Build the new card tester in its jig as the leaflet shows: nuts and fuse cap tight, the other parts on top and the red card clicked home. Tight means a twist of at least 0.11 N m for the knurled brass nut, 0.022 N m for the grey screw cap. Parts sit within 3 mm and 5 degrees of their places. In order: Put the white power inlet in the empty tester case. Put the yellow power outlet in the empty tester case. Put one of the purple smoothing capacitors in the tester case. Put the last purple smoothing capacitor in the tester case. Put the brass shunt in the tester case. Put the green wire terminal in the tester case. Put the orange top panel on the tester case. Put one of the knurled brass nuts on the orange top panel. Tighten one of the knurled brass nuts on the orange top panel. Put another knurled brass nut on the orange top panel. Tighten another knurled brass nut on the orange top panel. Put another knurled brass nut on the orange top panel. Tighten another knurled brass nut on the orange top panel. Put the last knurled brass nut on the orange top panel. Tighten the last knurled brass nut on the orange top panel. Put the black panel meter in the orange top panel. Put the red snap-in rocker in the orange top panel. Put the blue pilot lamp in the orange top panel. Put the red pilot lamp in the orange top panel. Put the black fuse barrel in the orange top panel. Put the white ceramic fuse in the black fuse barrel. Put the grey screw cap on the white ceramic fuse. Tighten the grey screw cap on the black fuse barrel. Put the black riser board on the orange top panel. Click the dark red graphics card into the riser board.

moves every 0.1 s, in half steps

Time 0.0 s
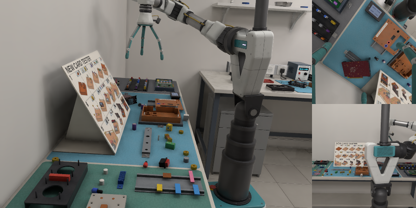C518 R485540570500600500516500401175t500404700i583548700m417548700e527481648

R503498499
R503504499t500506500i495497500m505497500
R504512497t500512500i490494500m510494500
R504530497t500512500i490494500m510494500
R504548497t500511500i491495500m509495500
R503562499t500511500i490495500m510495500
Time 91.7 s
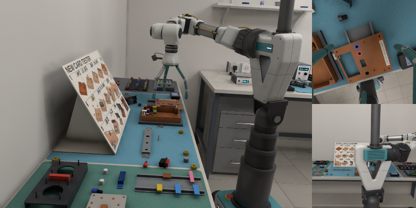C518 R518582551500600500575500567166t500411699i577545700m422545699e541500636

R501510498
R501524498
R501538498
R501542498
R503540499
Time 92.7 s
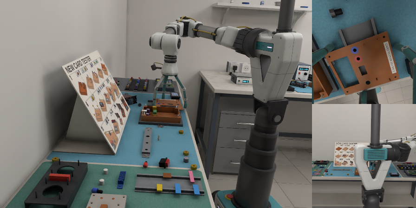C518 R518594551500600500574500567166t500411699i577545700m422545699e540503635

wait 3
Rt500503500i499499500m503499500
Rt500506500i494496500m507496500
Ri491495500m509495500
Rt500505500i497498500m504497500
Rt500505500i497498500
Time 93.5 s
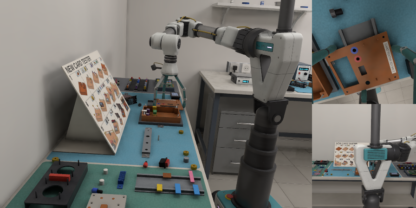C518 R518594551500600500574500567152t500417699i571541700m429541699e540503635

Rt500504501i496497501m505497501
Rt500507502i489494502m513492503
Rt500511502i485492503m519489503
Rm517490503
R501494498t500512502i487494502
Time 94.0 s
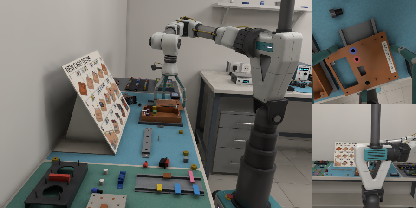C518 R518594551500600500574500567146t500420700i568538701m431541700e540503635

R501488498t500510502i488496502
R501480498m515489503
R503476499
R503476499
R504480497i488497501m516488502
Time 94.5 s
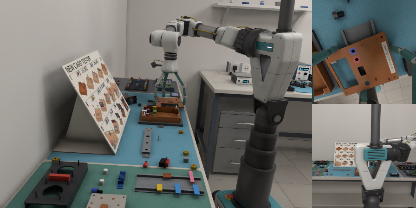C518 R518590551500600500574500567146t500421700i567539701m430541700e540502635

hold
hold
hold
R503488499
R502476496500498500500
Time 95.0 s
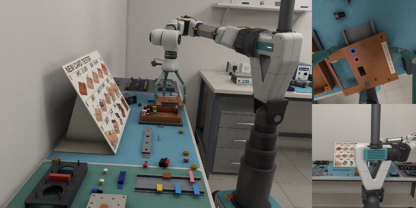C518 R518589551500600500574500567145t500421700i566539701m429541700e540502635

R499456488500490500500
R497444476500478500500
R493440453500458500500t499509501i490498501
R490446434500438500500t499509501e465472450
R484462410500416500500t499509502m516489503e450474427
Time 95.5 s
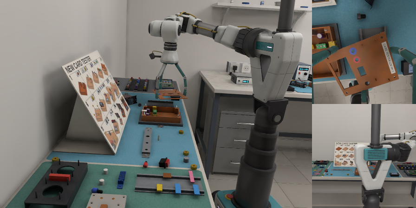C518 R516578543500600500554500584146t500421700i566540701m429541700e537498630

R480476392500400500500t499509502e441482410
R478490382500388500500t499509502e437494400
R477494380499386502500t498509501i491497501e442500395
R480500383499388502500t498509501e452506403
R480502391497394501500t498509501i492496501e459510406
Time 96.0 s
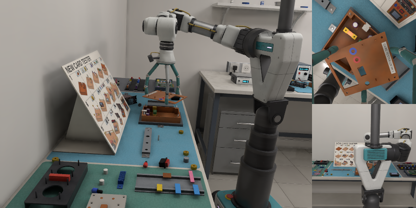C518 R511577519500600500476500597146t500421700i566540700m429541700e524495608

R483516408497410501500t498509502
R487530426497428501500t498509502m517488503
R493538453499454502500t498509502i491497502
R497534471499472502500t498509501
R499522488t498509501
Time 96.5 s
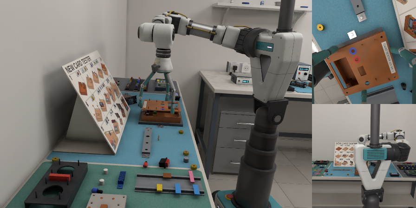C518 R508583506500600500438500578146t500421700i566540701m430541700e518499594

Rt498509501m516488503
Rt498509502
Rt498509502
Rt498509502
Rt498509501i491498501
Rt498509501
R504498497t498509501
R504502497t498509502
R504504497500502500500t498509502
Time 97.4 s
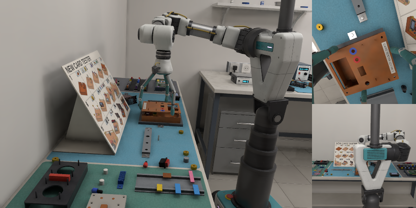C518 R508584506500600499437500578146t500421700i566540701m430541700e518500594

R503506499t498509502
R503504499t498509501i492497501
R503502499t498509501
R503502499t498509501
R503502499t498509501
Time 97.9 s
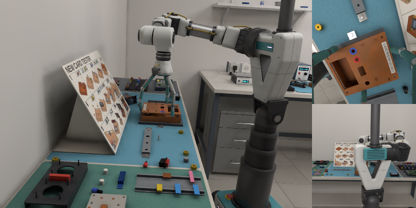C518 R508585506500600499438500578146t500421700i566540701m430541700e518501594

R503502499t498509502
R503504499t498509502
R503504499t498509502
R501506498t498509501
R501506498t498509501
